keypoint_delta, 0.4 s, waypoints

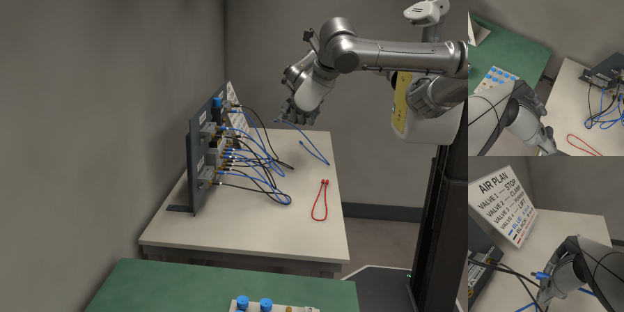R 199 554 1807, -56 81 -16, 19 32 93, 0, tips 18 39 121, 19 61 123, 7 49 67, -11 47 60. L 192 296 1035, 25 67 70, 67 -64 37, 12, tips 16 -31 122, 18 -71 124, 7 -47 80, -11 -43 71. Base. Camera 759, 0 37 93, 100 0 0

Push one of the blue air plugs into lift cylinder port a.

R421557487498487469495489458t502526488i506475484m500500500r500500500 L500500500502497501496503498t500500500i500500500m500499500r500500500 B500500500
